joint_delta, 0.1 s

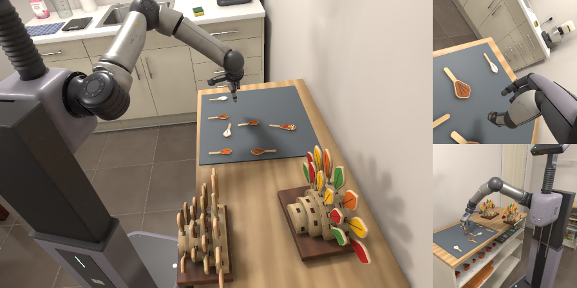R joints 118 2 -56 102 -78 65 52, 447 -406 105, -2 -10 -100, 94 33 -5, 23, tips 12 14 104, 13 64 105, 5 37 62, -9 34 56. Torso joints 824. Base. Camera -463 -629 712, 70 25 -67, 24 -97 -11

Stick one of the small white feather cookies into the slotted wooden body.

R454522556353459513698500t500500500i500501500m500500500r500500499
